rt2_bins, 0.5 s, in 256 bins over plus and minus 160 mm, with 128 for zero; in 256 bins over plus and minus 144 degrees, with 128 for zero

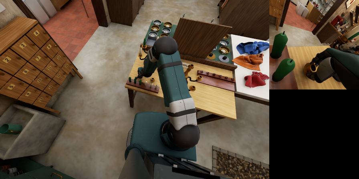R 562 226 29, 0 0 -100, 92 39 0, 21, tips 15 30 124, 24 66 125, 7 65 125. Base. Camera 1 184 886, 43 8 -90, 17 -98 0

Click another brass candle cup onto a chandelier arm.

0 127 127 138 128 128 128 239 128 128 128 128 128 128 128 128 128 128 128 128
